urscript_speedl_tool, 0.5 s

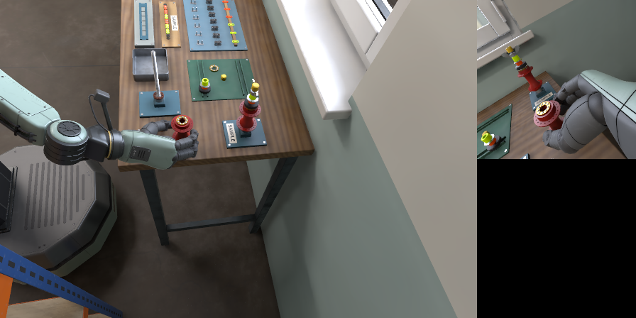R -64 641 466, 41 50 77, 87 5 -50, 41, tips 20 26 149, 31 85 150, 9 86 150, -13 50 75. Base. Camera 1467, 11 85 52, 99 -13 0

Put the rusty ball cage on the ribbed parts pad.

speedl(in_tool([-0.026, 0.001, -0.055, 0.00, 0.00, 0.00]), a=5)
rq_move(164)
set_thumb([0.000, 0.000, 0.000])
set_index([0.000, 0.000, 0.000])
set_middle([0.000, 0.000, 0.000])
set_ring([0.000, -0.003, 0.006])
set_base([0.000, 0.000, 0.000])
